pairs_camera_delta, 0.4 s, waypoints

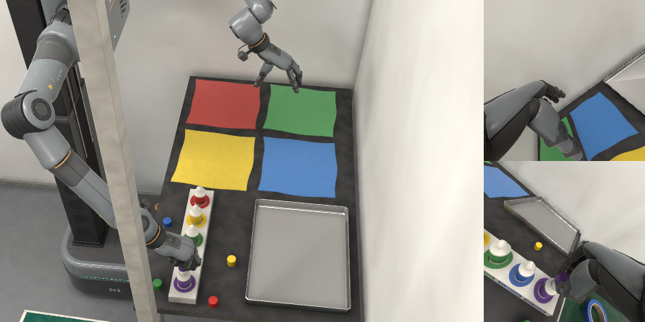R -159 274 1595, -1 68 74, 100 7 -4, 16, tips 17 31 123, 25 63 125, 6 63 124, -13 42 57. L 105 -227 1770, -2 68 74, -100 -8 4, 96, tips 17 13 122, 29 -106 123, 6 -107 125, -18 -107 121. Base. Camera 1492, 2 -68 -74

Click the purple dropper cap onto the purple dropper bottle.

R: position x=+0 y=+7 z=+7 grip=-15 thumb thumb_x=+3 thumb_y=+25 thumb_z=-9 index index_x=-1 index_y=-14 index_z=-5 middle middle_x=+0 middle_y=-13 middle_z=-6 ring ring_x=+0 ring_y=-1 ring_z=+1 | L: position x=+0 y=+0 z=+0
